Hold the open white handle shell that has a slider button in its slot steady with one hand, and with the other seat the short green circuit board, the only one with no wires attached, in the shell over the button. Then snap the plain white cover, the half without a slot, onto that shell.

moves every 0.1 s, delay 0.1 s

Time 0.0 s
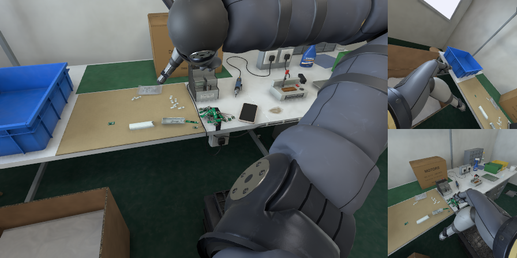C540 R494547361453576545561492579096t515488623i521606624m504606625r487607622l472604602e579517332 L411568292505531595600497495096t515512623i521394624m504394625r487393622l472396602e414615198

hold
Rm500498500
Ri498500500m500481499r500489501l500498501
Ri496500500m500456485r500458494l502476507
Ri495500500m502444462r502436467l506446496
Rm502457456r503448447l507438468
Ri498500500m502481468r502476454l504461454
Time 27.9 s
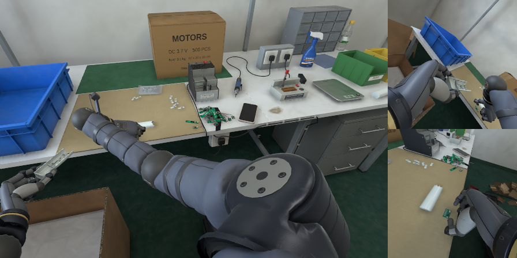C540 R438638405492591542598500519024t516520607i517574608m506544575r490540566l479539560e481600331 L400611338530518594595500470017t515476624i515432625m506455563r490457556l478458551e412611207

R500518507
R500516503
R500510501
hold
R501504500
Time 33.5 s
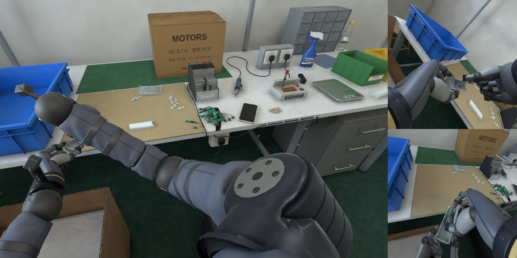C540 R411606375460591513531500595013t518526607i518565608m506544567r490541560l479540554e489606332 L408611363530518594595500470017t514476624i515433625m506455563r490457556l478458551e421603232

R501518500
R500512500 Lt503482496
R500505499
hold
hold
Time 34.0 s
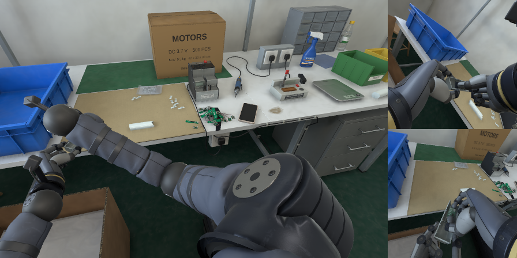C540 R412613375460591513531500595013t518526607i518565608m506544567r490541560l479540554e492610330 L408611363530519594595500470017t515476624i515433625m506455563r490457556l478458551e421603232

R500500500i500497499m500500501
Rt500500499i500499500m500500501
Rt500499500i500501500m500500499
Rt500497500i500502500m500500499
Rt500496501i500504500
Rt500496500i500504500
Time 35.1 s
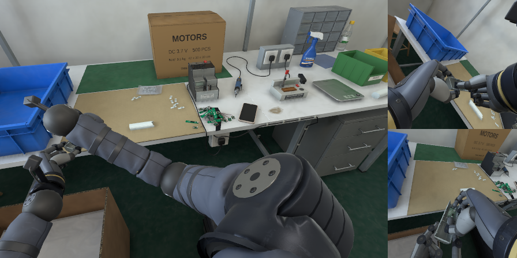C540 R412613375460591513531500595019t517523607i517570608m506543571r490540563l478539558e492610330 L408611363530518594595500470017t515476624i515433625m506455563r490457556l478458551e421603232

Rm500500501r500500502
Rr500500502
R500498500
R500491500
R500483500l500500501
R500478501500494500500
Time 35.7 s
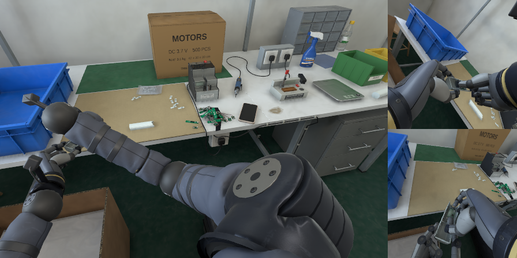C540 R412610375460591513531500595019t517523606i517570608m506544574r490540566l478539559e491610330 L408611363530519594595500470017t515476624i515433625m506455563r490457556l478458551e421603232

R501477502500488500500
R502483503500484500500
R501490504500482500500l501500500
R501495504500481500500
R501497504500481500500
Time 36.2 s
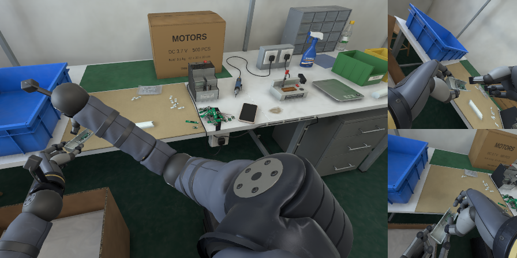C540 R412602376458591503506500600019t517523606i517570608m506544574r490540566l479539560e493607335 L408611363530518594595500470017t515476624i515433625m506455563r490457556l478458551e421603232

R501498504500481500500e515498511
R500498503500481501500e515497511
R501498504499482501500
R501499504499482500500
R500500504500481500500
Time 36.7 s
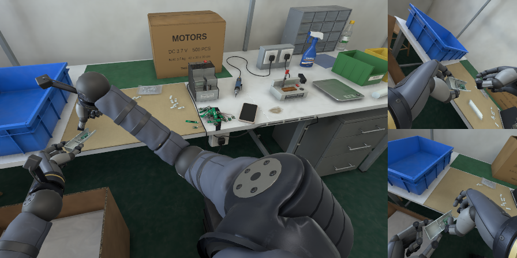C540 R412600378459591487471500596019t517523606i517570608m506544574r490540566l479539560e501605340 L407611363530519594595500470017t515476624i515433625m506455563r490457556l478458551e421603232

R500499504500481500500
R500499503500481500500
R500499503500481501500
R500500503500481501500
R501499504500482500500
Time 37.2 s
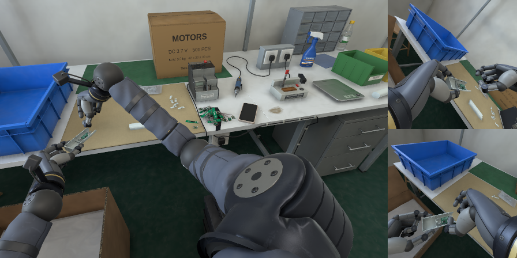C540 R412600379466590474439500579019t517523606i517570608m506544574r490540566l479539560e504602344 L407611363530519594595500470017t515476624i515433625m506455563r490457556l478458551e421603232

R500499504500482500500
R500500503500481500500
R500500503500481500500
R500499503500482500500
R500499503500483500500
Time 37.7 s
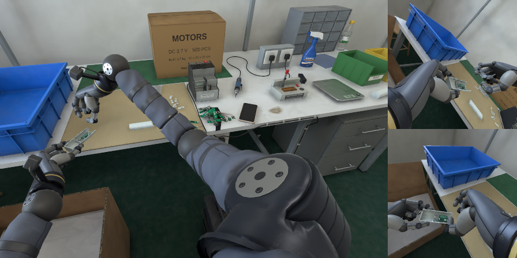C540 R413600381478591464415500553019t517523606i517570608m506544574r490540566l479539560e503596347 L408611363530519594595500470017t515476624i515433625m506455563r490457556l478458551e421603232

R500499502500484500500
R499500502500488501500
R499500501500493500500
R500500500500497500500
hold
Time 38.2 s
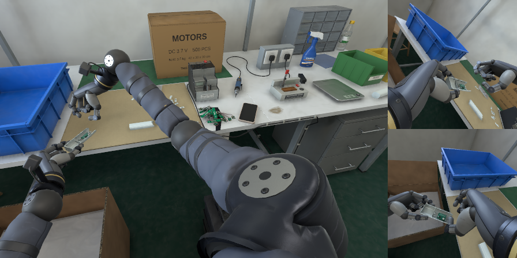C540 R413600382486590460406500533019t517523606i517570608m506544574r490540566l479539560e499590349 L408611363530519594595500470017t515476624i515433625m506455563r490457556l478458551e421603232

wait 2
Rt500500501i499501502
Rt501495508i498508510
Rt501483517i498521517
Rt501471516i499528514
Rt498471508i500523506
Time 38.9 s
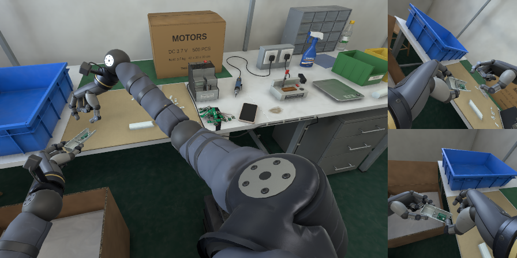C540 R413600382486590460406500533036t518513619i514585622m506544574r490540566l479539560e499590349 L408611363530519594595500470017t515476624i515433625m506455563r490457556l478458551e421603232

Ri501515499
Rt498491498
Rt499496499
hold
Rt500513502i500494502
R500502499t500518502i500488502
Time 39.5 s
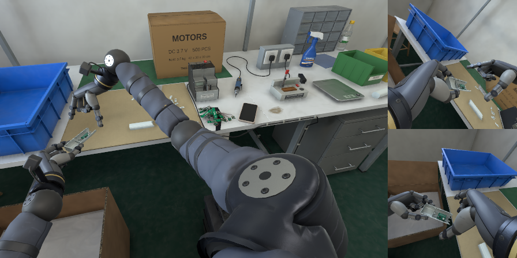C540 R413600382486590460406500533072t515488623i515606624m506544574r490540566l479539560e499590349 L408611363530519594595500470017t515476624i515433625m506455563r490457556l478458551e421603232

R499504498
R499506497t500512500i500489500
R499508495t500510500i500490500
R499511494t500506500i500490500
R498512494i499500500
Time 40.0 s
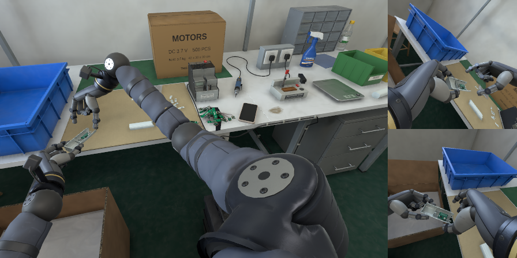C540 R413603381486590460406500533043t516509625i515589626m506544574r490540566l479539560e499592348 L408611363530519594595500470017t515476624i515433625m506455563r490457556l478458551e421603232

R498511495t500507499i500496500m500500499r500501499l500500499
R499510496t500502500m500500501r500501500l500500501
R499508496t499501500i500498500l500500501
R499505497i500497499m500500501r500500501
R500504498t500506499i500495499m500500499r500500499l500500499
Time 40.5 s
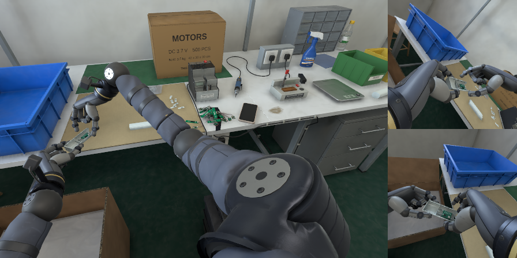C540 R412608378486590460406500533034t515514624i515583626m506544574r490541566l479539560e500595346 L408611363530519594595500470017t515476624i515433625m506455563r490457556l478458551e421603232

R500503499t500499500i500499500m500500499r500499500l500500499
Ri500499500m499500500
Ri500501500m500500501
Rt500504500i500495500
Ri500495500
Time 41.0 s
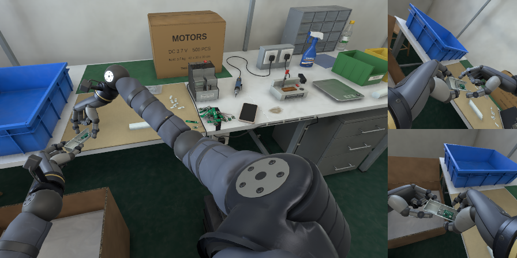C540 R412610377486590460406500533033t515514624i515580625m506544574r490540566l478539559e500596346 L408611363530519594595500470017t515476624i515433625m506455563r490457556l478458551e421603232

hold
Rt500504500i500495500
Rt500504500i500495500
Rt500504500
Rt500504500i500495500
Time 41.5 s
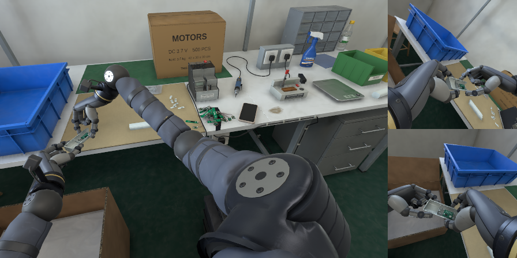C540 R412610377486590460406500533023t515520624i515572625m506544575r490540566l478539559e500596346 L407611363530519594595500470017t515476624i515432625m506455563r490457556l478458551e421603232

Rt500499500i500495500
Ri500495500
Rt500503499i500498499
Rt501513498i501492498m500500498r500501498l501500499
Rt501521496i502486496m500500497r500500497l501500497
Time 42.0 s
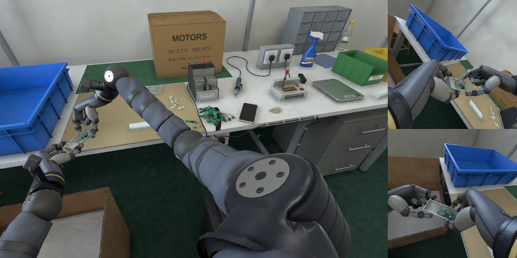C540 R412610377486590460406500533021t515520624i515568625m506544574r490540566l478539559e500596346 L408611363530518594595500470017t515476624i515432625m506455563r490457556l478458551e421603232

Rt501522495i502482495
Ri502481495m500500497r500500497
Rm500500497r500500497l501500498
Rm500500497l501501498
Rt502521494i503481494m500500497r500500497l500501498
Rm500500497l500500498 Lt501489498i502511498
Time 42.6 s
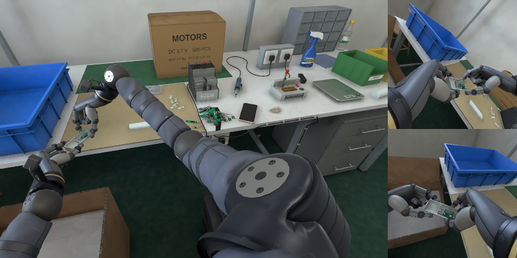C540 R412610377486590460406500533018t515523624i515567625m506544568r490540561l479540555e500596346 L407611363530519594595500470017t515476624i515432625m506455563r490457556l478458551e421603232

Lt500498500i500502500
Rm500500497r500501497l500501498 Lt500501500i500499500
Lt500503500i500498500
Lt500504500i500497500
Rt502520495m500501498r500501499l500501499 Lt500506500i500493500m500500502r500501501l500501501
Lt500506500i500491499m500501506r500501502l500500503
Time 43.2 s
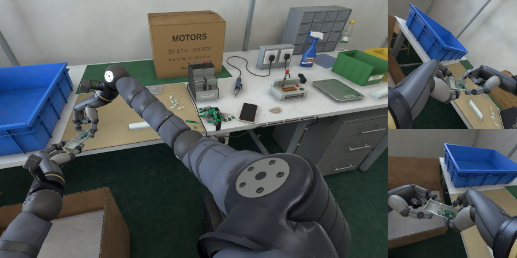C540 R412610377486590460406500533017t515524624i515568625m507544565r490541557l478541552e500596346 L408611363530518594595500470022t515479624i515429626m506455563r490457556l478458551e421603232

Li500493499r500502506l500501503
Rr499501499 Li500497500m500500506r500501504l501502506
Lm500500506r500503504
Lt500501500m500500505r500501505l500500503
Ll500500502
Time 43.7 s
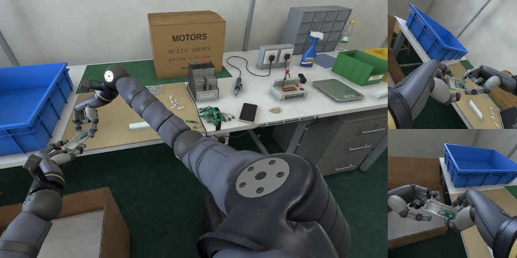C540 R412610377486590460406500533018t515523624i515568625m507545563r490542556l478542551e500596346 L408611363530518594595500470031t515485624i515421625m506456571r490459561l479461557e421603232

hold
Lm500500501r500500502
Lr500500501l501500501
L499500498
L498499494
R501500500 L496496487e485496487
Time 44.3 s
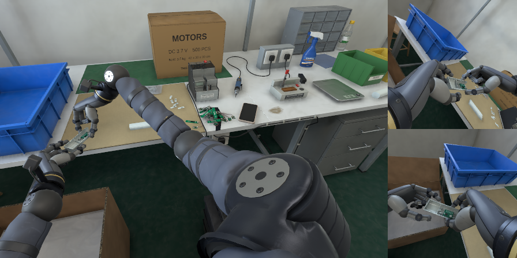C540 R412610377486590460406500533018t515523624i515568625m507545563r490542556l478542551e500596346 L407611363530518594595500470032t515485624i515421626m506456574r490460566l479461559e421603231

R503500501501501500500 L494491479e479496479
R506499504501503500500 L491486473
R510499507500506500500 L492479473
R514500510500508500500 L493475476
R519501513500509500500 L494477481
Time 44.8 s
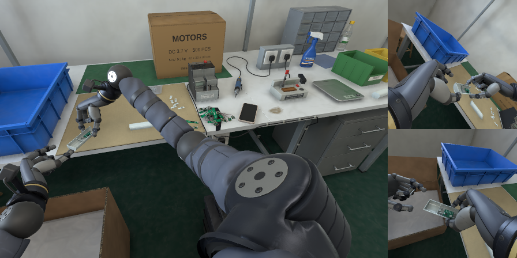C540 R414610379484591461407500537018t515523624i515568625m507545563r490542556l478542551e503597346 L404605352530518594595500470032t515485624i515421626m506456574r490460566l479461559e411602220

R523501516500511500500 L495482486
R526501519500514500500 L497487490e489491491
R529501522500516500500 L499492494
R532501524500517500500
R534502525500517499500
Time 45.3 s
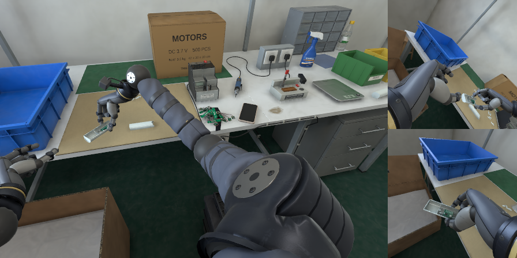C540 R427610389475591466418499558018t515523624i515568625m507545563r490542556l478542551e515601347 L402596345530519594595500470032t515485624i515421626m506456574r490460566l479461559e404597214

R535502525500518499500
R536503526500518500500
R536505526500518500500
R536507526500518500500
R536510526500517500500
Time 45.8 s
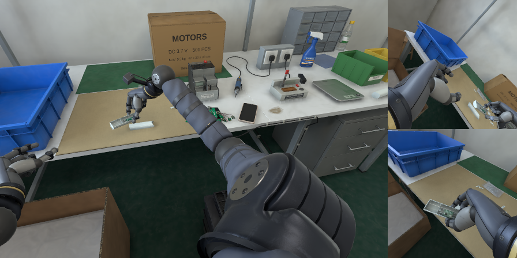C540 R445612403465591476442500582018t515523624i515568625m507545563r490542556l478542551e530603347 L402596345530518594595500470032t515485624i515421626m506456574r490460566l479461559e404597214

R536512526500517500500
R535513526500517499500
R534514525500516499500
R534517525500515499500
R533519524500514500500t500520495r500501499
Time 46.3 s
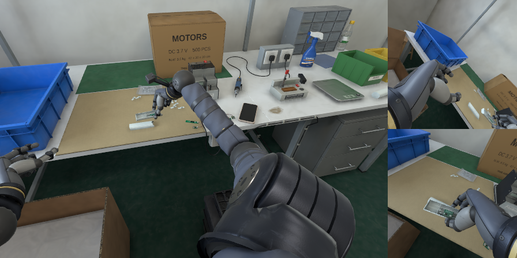C540 R465619418460591488471500596018t515523624i515568625m507545563r490542556l478542551e540605344 L402596345530518594595500470032t515485624i515421626m506456574r490460566l479461559e404597214

R532520523500514500500
R529522521501513499500
R523524517501510499500
R515524511500507500500
R506522505
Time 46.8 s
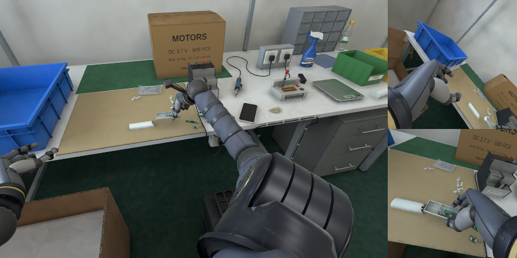C540 R481630431458591498495500600018t513523624i515568625m507545563r490543556l478542551e544608341 L402596345530519594595500470032t515485624i515421626m506456574r490460566l479461559e404597214

R501518501
R500513499
R500507499t503520495
R500503500
hold
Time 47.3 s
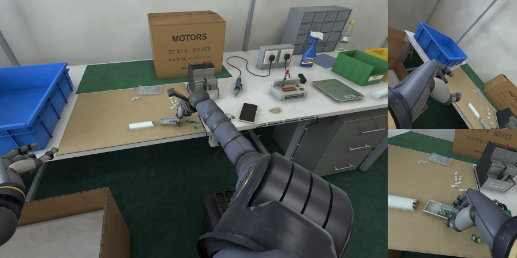C540 R482638432458591499497500600018t514524624i515568625m507545563r490543556l478542551e543610339 L402596345530518594595500470032t515485624i515421626m506456574r490460566l479461559e404597214

hold
Rt502517496i503484496
Rt500507499i501493499
Rt500499500i500501500
Rt500498500i500502500
Rt500497500i500503500
